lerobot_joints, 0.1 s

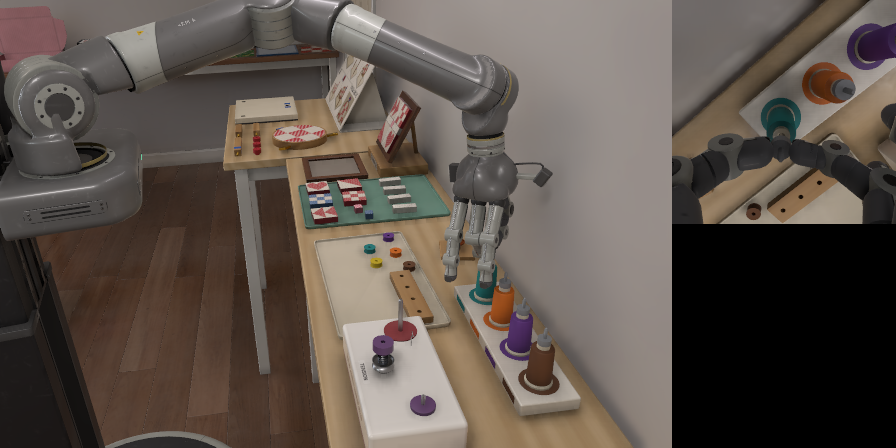R joints -17 74 -65 73 43 77 72, 725 -216 971, 6 -12 -99, -78 -62 2, 12, tips 0 -21 157, 30 94 176, 0 14 160, -30 94 176. Torso joints 871. Base. Camera 240 -997 1485, 23 86 -46, 96 -28 -4
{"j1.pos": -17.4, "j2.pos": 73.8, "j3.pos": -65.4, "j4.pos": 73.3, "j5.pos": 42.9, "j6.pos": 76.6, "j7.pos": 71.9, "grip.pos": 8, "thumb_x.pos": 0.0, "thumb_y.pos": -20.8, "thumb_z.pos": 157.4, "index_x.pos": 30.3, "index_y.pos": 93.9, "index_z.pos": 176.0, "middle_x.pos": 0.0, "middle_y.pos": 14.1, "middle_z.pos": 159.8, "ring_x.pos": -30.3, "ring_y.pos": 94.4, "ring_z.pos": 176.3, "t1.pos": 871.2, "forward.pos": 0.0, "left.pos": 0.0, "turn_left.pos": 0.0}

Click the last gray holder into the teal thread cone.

{"j1.pos": -17.4, "j2.pos": 73.9, "j3.pos": -65.3, "j4.pos": 73.6, "j5.pos": 43.3, "j6.pos": 76.1, "j7.pos": 71.8, "grip.pos": 0, "thumb_x.pos": 0.0, "thumb_y.pos": -1.8, "thumb_z.pos": 146.4, "index_x.pos": 30.3, "index_y.pos": 95.9, "index_z.pos": 176.0, "middle_x.pos": 0.0, "middle_y.pos": -14.9, "middle_z.pos": 138.8, "ring_x.pos": -30.3, "ring_y.pos": 95.3, "ring_z.pos": 176.3, "t1.pos": 871.1, "forward.pos": 0.0, "left.pos": 0.0, "turn_left.pos": 0.0}
